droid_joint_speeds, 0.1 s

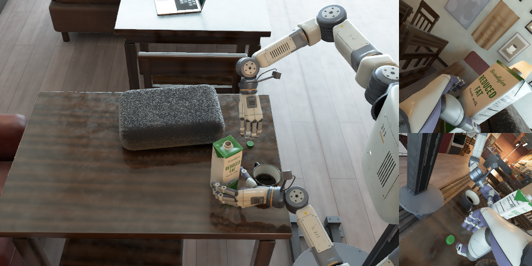R joints 89 79 -110 102 125 -65 -90, 405 -352 88, 0 0 -100, -14 99 0, 38, tips 15 21 124, 21 73 125, 4 73 125, -13 74 121, -28 76 109. L joints 18 9 -68 101 -53 -56 158, 501 -131 96, 58 -79 -17, -81 -59 0, 94, tips 15 8 124, 21 -101 125, 4 -101 125, -13 -101 121, -28 -101 104. Torso joints 651. Camera 625 701 1209, -2 -68 -74, -100 1 2

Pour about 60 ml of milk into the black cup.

[0.13, 0.09, 0.15, 0.10, -0.01, -0.22, 0.18, 0.60, 0.000, 0.000, 0.000, 0.000, 0.000, 0.000, 0.000, 0.000, 0.000, 0.000, 0.000, 0.000, 0.000, 0.000, 0.000, 0.00, 0.00, 0.00, 0.00, 0.00, 0.00, 0.00, 0.02, 0.000, 0.000, 0.000, 0.000, 0.000, 0.000, 0.000, 0.000, 0.000, 0.000, 0.000, 0.000, 0.000, 0.000, 0.000, 0.000]
